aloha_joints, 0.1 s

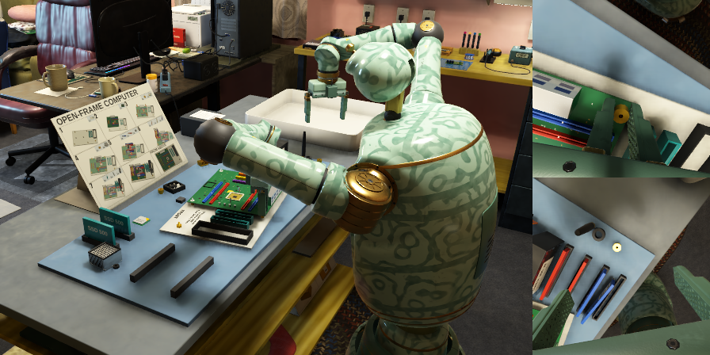R joints 4 129 9 111 -80 88 -139, 431 -396 999, 0 0 -100, -71 -71 0, 110. L joints 123 16 -111 111 -101 83 -97, 426 29 868, 0 0 -100, -30 95 0, 16. Torso joints 198. Base. Camera -182 1174 1595, 42 -80 -44, -88 -47 2
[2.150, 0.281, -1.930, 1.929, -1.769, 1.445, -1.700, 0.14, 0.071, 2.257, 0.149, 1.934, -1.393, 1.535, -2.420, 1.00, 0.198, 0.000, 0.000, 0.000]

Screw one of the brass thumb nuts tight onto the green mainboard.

[2.167, 0.275, -1.946, 1.928, -1.749, 1.425, -2.066, 0.10, 0.071, 2.257, 0.149, 1.934, -1.393, 1.535, -2.420, 1.00, 0.198, 0.000, 0.000, 0.000]
